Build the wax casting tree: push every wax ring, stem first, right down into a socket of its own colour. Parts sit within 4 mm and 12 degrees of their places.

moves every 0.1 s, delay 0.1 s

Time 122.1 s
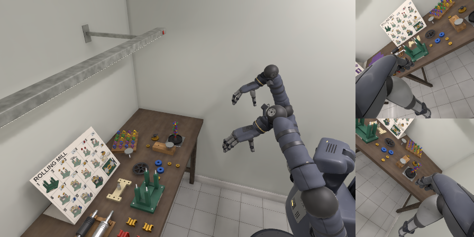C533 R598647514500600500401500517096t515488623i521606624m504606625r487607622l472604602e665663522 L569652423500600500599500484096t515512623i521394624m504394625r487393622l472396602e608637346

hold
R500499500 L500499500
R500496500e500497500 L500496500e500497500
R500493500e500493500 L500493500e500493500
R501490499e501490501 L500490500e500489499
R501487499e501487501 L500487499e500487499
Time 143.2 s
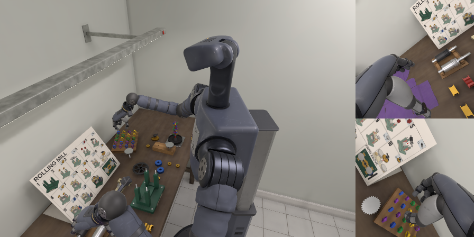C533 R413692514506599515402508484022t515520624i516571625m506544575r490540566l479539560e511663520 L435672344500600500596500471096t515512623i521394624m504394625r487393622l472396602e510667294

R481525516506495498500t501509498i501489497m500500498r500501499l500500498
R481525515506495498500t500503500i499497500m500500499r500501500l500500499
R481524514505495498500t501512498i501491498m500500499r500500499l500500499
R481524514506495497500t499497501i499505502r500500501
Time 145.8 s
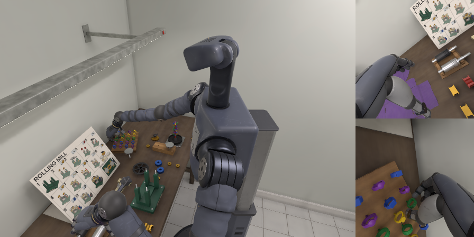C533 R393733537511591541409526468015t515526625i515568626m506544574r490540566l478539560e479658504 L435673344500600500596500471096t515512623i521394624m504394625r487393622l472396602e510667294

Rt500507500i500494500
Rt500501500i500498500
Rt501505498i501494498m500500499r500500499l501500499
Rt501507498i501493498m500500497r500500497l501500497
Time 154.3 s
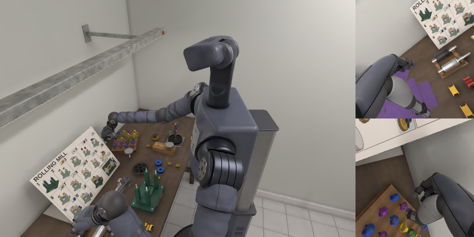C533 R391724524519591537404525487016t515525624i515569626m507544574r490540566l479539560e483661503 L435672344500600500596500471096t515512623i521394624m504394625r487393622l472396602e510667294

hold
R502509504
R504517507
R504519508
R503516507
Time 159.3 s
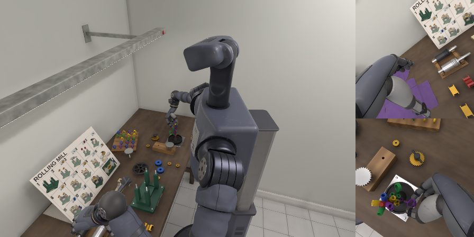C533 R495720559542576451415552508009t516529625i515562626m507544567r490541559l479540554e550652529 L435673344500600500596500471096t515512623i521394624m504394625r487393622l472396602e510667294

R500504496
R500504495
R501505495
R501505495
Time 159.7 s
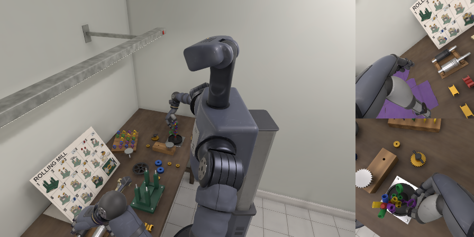C533 R495721557540576449414551509009t516529625i515562626m507544567r490541559l479540554e550654527 L435672344500600500596500471096t515512623i521394624m504394625r487393622l472396602e510667294

R501505495
R500504496
R500502497
R500501499
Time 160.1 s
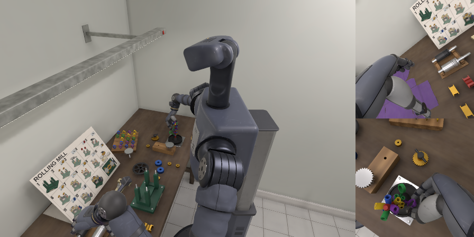C533 R496723556540576450414551509009t516529625i515562626m507544567r490541559l479540554e551655526 L435672344500600500596500471096t515512623i521394624m504394625r487393622l472396602e510667294

hold
hold
Rt500505499i501496499
Rt500502500i500499500
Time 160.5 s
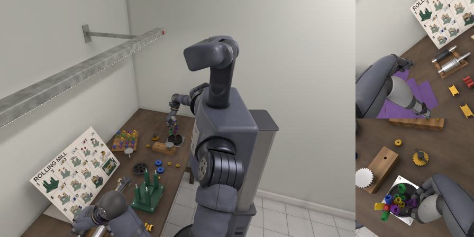C533 R496724555540576450414551509009t516529625i515562626m507544567r490541559l479540554e551655526 L435672344500600500596500471096t515512623i521394624m504394625r487393622l472396602e510667294

Rt500499500i500501500
Rt500498500i499502500
Rt500497500i499503500
Rt500496500i499504500
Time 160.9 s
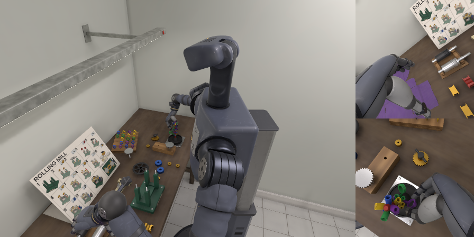C533 R496724555540576450414551509012t515527625i515564626m507544567r490541559l479540554e551655526 L435672344500600500596500471096t515512623i521394624m504394625r487393622l472396602e510667294

Rt500497500i500505500m500500502r500500502l500500502
Rt500499500m500501504r500498503
Rt500501500r500498503
Rm499501503r500499503l500500502
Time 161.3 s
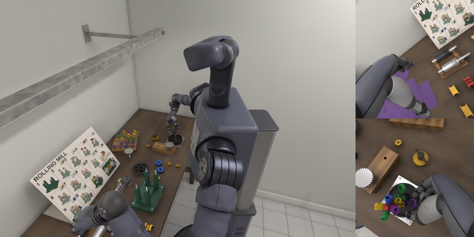C533 R496724555540576450414551509018t515524625i515569626m507544569r491540562l478540556e551655526 L435672344500600500596500471096t515512623i521394624m504394625r487393622l472396602e510667294

R500499500i500499499m499500502
R497495503r500500502l500500502
R494489507501500501500m500500502r500500502
R489484511505500504500l500500501
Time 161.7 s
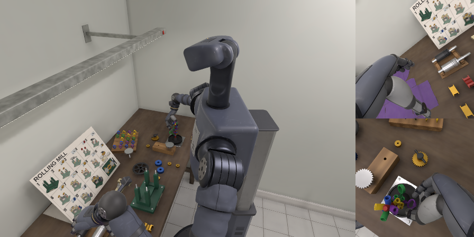C533 R495722556540577450414551509016t515525625i515568625m506544572r491539564l478540558e551655527 L435672344500600500596500471096t515512623i521394624m504394625r487393622l472396602e510667294

R483481511509501507500l501499502
R475483509512501510500m500499501
R468488506514501512500
R461492502515501512500m500499501r499501501
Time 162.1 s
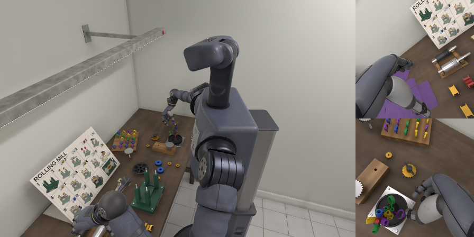C533 R486715561530587461409539516016t515525625i515568625m506544573r491540566l479539560e552653527 L435672344500600500596500471096t515512623i521394624m504394625r487393622l472396602e510667294

R457496500515501512500
R453499498515501513500
R451502495515501513500
R450504493514501512500
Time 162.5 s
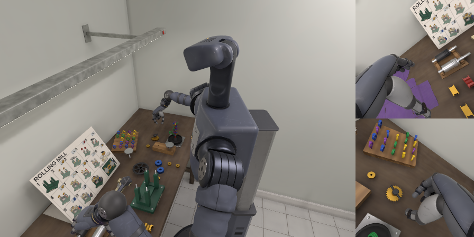C533 R466714562512598482404517524016t515525625i515568625m506543574r490540566l479539560e550658525 L435672344500600500596500471096t515512623i521394624m504394625r487393622l472396602e510667294

R449506492513501511500
R448508492512501510500
R448509492511501509500
R449509492511500509500
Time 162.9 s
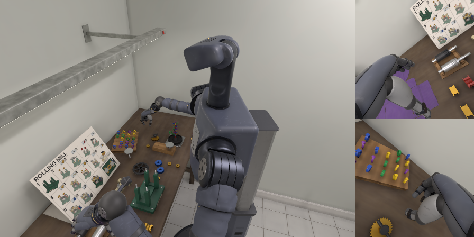C533 R442717560497600501404497527016t515525625i515568625m506543574r490540566l479539560e541664521 L435672344500600500596500471096t515512623i521394624m504394625r487393622l472396602e510667294

R450510492510500508500
R455510494509501508500
R461509496508501507500
R471509497506500505500
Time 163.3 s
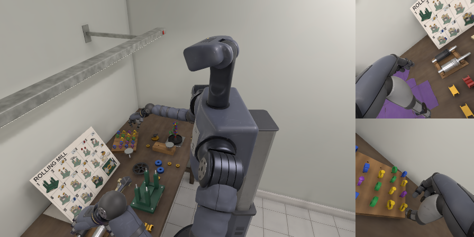C533 R421721557485598515405482526016t515525625i515568625m506543574r490540566l479539560e527670516 L435672344500600500596500471096t515512623i521394624m504394625r487393622l472396602e510667294

R481508499505500504500
R491506500
hold
hold
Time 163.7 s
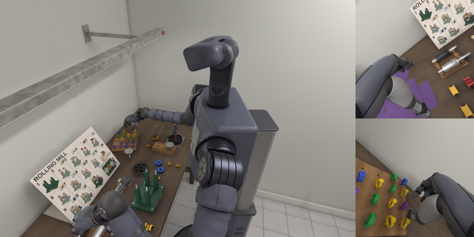C533 R414723557481596521406476525016t515525625i515568625m506543574r490540566l479539560e519673512 L435673344500600500596500471096t515512623i521394624m504394625r487393622l472396602e510667294

hold
hold
R499508502
R497516504
R496518504
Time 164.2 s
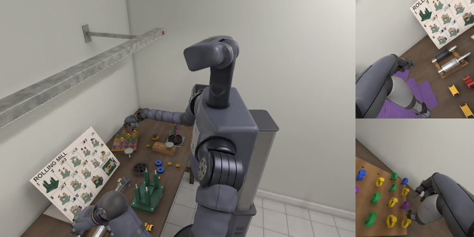C533 R414726558481596521406476525016t515525625i515568625m506543574r490540566l479539560e518673512 L435672344500600500596500471096t515512623i521394624m504394625r487393622l472396602e510667294

R496516503501500501500
R498512502
R499508502
hold
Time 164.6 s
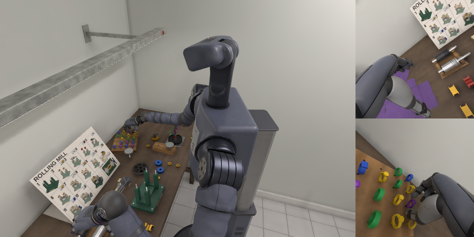C533 R412732559480596521406475525016t515525625i515568625m506543574r490540566l479539560e515673511 L434673344500600500596500471096t515512623i521394624m504394625r487393622l472396602e510667294

hold
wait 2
Rt500507499i500496500
hold
hold
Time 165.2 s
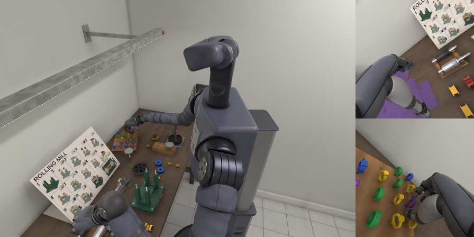C533 R412732559480596521406475525012t515528624i515567625m506543574r490540566l479539560e514672511 L435673344500600500596500471096t515512623i521394624m504394625r487393622l472396602e510667294

Rt500504500i500496500
Rt500502499i500497499r500500499l500500499
Rt500504499i501495499m500500497r500500497l500500497
R500497500
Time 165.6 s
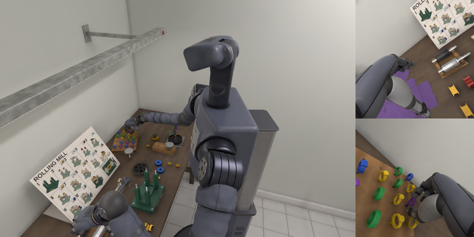C533 R412732559480596521406475525009t515531624i515565625m506543574r490540566l479539560e514672511 L435672344500600500596500471096t515512623i521394624m504394625r487393622l472396602e510667294

R500490500t500506499i500494499m500500497r500500497
R502482498m500500497r500500497l501500497
R505476496502501498500i500495499m500500497
R514474491504503497500m500500497r500501497
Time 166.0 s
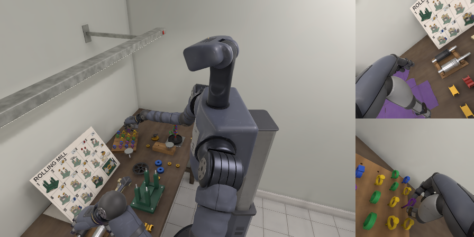C533 R413727559481596522406475525008t515531624i515564625m506543570r490540562l479539556e516672512 L434673344500600500596500471096t515512623i521394624m504394625r487393622l472396602e510667294

R526476485505503498500m500500497l500501499e531513488
R538482481505503497500
R546488482506504497500
R550494484507505496500
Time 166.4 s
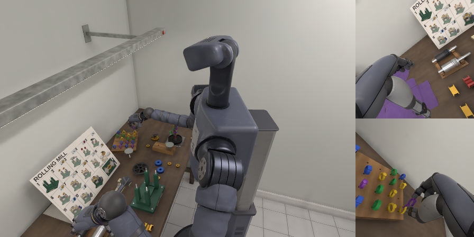C533 R425717552486594530407477527008t515531624i515564625m506544567r490541560l479540554e528677507 L435673344500600500596500471096t515512623i521394624m504394625r487393622l472396602e510667294

R552498486508505495500
R552500488509505495500
R552500488511506494500
R551499487512507493500
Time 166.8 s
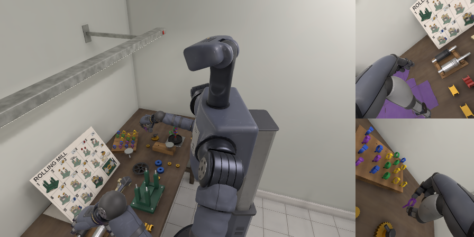C533 R448716547494590543407479532008t515531624i515564625m506543567r490541560l479540554e548681498 L435673344500600500596500471096t515512623i521394624m504394625r487393622l472396602e510667294

R550498486514508492500
R548498485515509492500e530501463
R546497485515509491500e531493478
R543497486515509491500e530488491
